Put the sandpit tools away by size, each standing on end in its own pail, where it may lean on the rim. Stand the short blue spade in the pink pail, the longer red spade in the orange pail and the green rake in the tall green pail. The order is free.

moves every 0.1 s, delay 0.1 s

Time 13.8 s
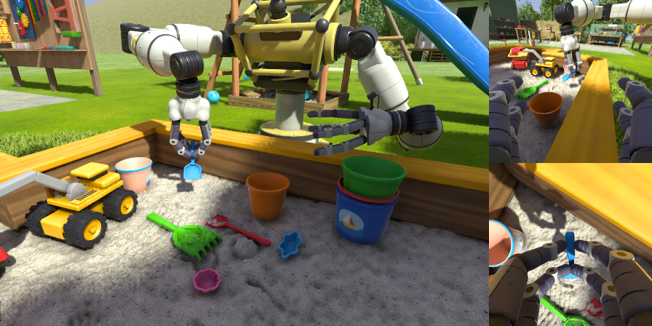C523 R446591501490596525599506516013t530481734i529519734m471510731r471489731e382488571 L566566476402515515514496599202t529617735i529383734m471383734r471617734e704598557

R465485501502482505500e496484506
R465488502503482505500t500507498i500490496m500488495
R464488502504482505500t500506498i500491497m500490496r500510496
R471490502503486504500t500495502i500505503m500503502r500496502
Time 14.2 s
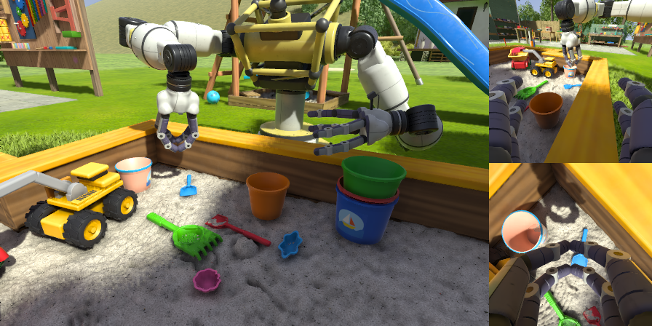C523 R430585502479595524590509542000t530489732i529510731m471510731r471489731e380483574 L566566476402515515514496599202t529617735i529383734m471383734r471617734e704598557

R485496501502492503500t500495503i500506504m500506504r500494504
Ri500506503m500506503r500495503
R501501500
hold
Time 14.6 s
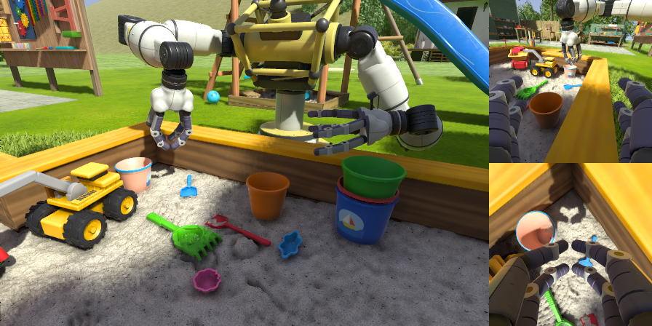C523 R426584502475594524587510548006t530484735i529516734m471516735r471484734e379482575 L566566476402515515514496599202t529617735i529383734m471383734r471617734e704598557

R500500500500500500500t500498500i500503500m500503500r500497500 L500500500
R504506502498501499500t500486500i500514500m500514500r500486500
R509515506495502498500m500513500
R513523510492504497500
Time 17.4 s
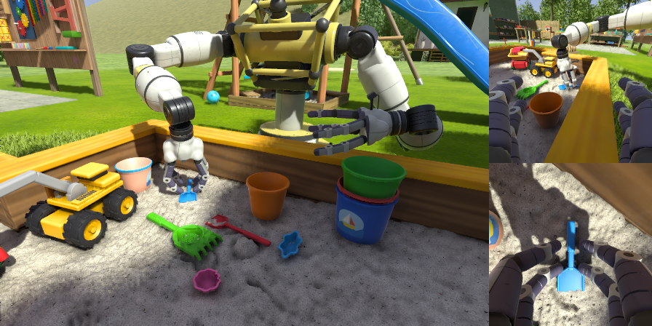C523 R443629495496597523599501516038t530468735i529532735m471532735r471468735e385511570 L566566476402515515514496599202t529617735i529383734m471383734r471617734e704598557

R497493515489500498500m500501500r500499500e471490530
R496496516489500497500m500499500r500501500e471492533
R497499516490500497500
R497500514492500497500
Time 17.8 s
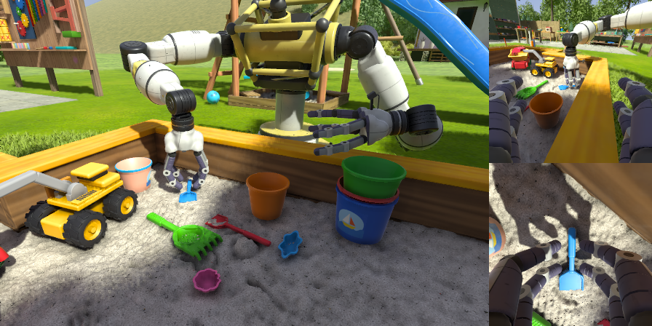C523 R442627501498600506599501516038t530468735i529532735m471533735r471467735e373508583 L566566476402515515514496599202t529617735i529383734m471383734r471617734e704598558

R498500513494500498500
R499500509497500498500
hold
hold
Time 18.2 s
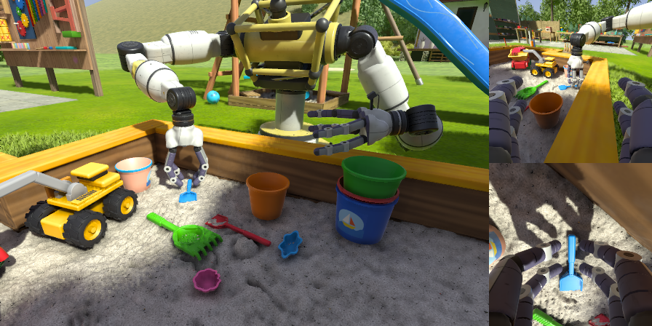C523 R442627504500600499599500516038t530468735i529532735m471533735r471468735e368508591 L566566476402515515514496599202t529617735i529383734m471383734r471617734e704598557

R500500500
hold
R500502501500501500500
R501506503500502500500t500502500i500497500m500497500r500503500
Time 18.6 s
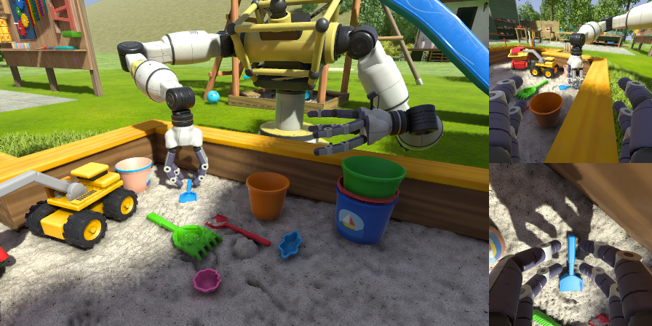C523 R442627504500600500599500516038t530468735i529532735m471533735r471468735e369508590 L566566476402515515514496599202t529617735i529383734m471383734r471617734e704597557

R501509505t500505500i500495500m500494500r500506500
R501510505500501500500t500505500i500495500m500494500
R501508503500501501500t500505500i500495500m500494500r500505500
R501506501i500496499m500496499r500504499
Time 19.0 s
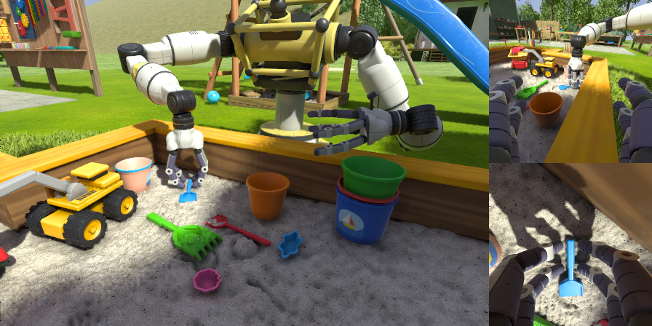C523 R442631506500600500599500513027t530474735i529527735m471526735r471474735e369511591 L566566476402515515514496599202t529617735i529383734m471383734r471617734e704597557

R500503500500500500500t500505498i500492497m500491497r500509497
R499503500t500501500i500499500m500499500r500501500
hold
Ri500501501m500503501
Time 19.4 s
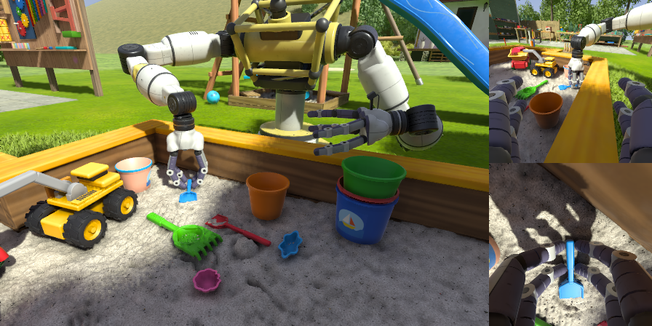C523 R442631506500600500599500513020t530477734i529523734m471522734r471478734e369511591 L566566476402515515514496599202t529617735i529383734m471383734r471617734e704597557

Rt500503501i500497501
hold
Rt500504501i500496501
Rt500506500i500495500
Rt500504498i500495498m500496499r500505499
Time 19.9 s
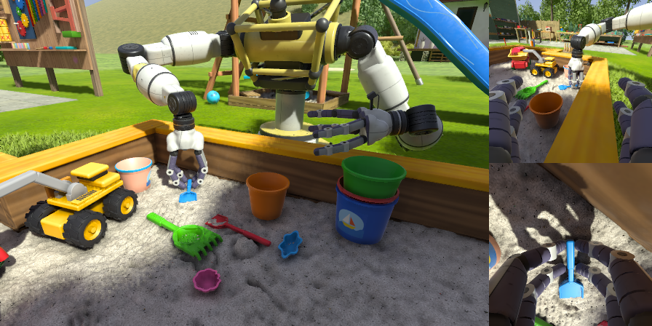C523 R442631506499600501599501513017t529479736i529521735m471524734r471476735e369511590 L566566476402515515514496599202t529617735i529383734m471383734r471617734e704597557

Rt500507496i500490495m500491497r500510496
Rt500509495i500486493m500487495r500514495
Ri500487495m500490496r500510496
hold
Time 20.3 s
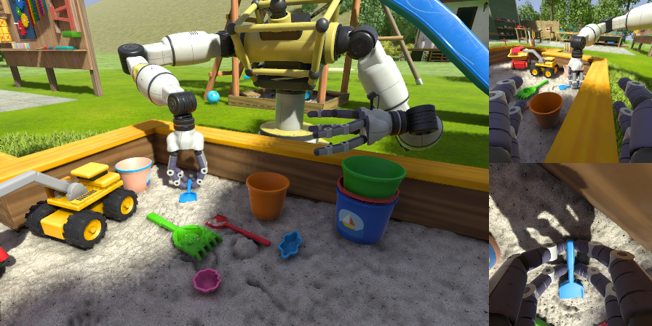C523 R442631506499600501599501513014t529480734i529520734m471520733r471481733e369511590 L566566476402515515514496599202t529617735i529383734m471383734r471617734e704598557

Rm500491497
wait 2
R500491500
R500479500e497486501
R496465499499496501500
R493460498498492503500
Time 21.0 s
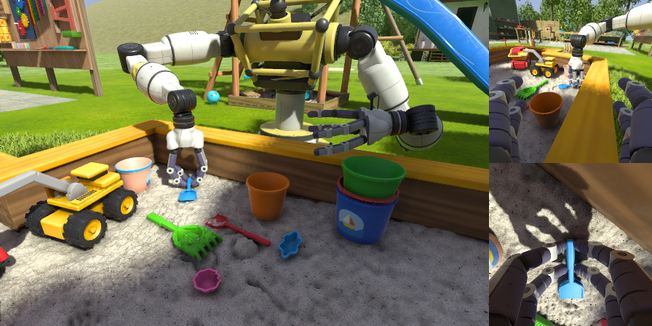C523 R442626506499600500599501514014t529480734i529520734m471520733r471481733e368506591 L566566476402515515514496599202t529617735i529383734m471383734r471617734e704598557

R490465498497487504500
R487473498497484506500
R486478498498482507500e498479502
R487480498498482508500
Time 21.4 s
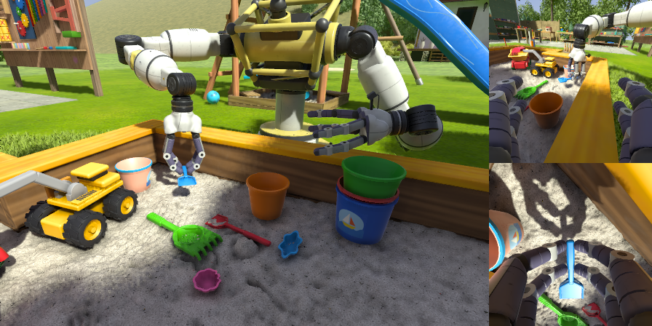C523 R437612505493600494594509534014t529480734i529520734m471520733r471481733e365497594 L566566476402515515514496599202t529617735i529383734m471383734r471617734e704598557

R487481498498482508500
R487483498498483508500
R486483497498483508500
R485482497499483509500
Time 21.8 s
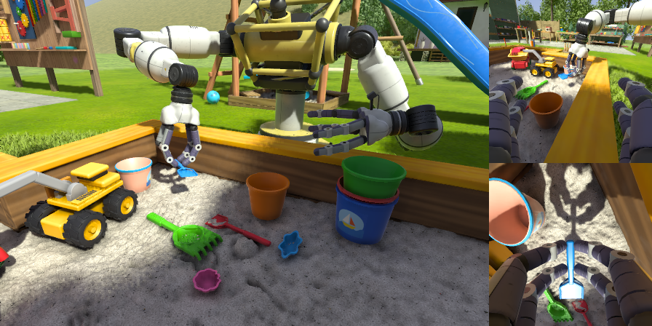C523 R431604504484598487580521557014t529480734i529520734m471520733r471481733e364490596 L566566476402515515514496599202t529617735i529383734m471383734r471617734e704598557

R486484498499483509500e499482503
R485484498499483509500
R485483497500483510500
R485484497501484510500
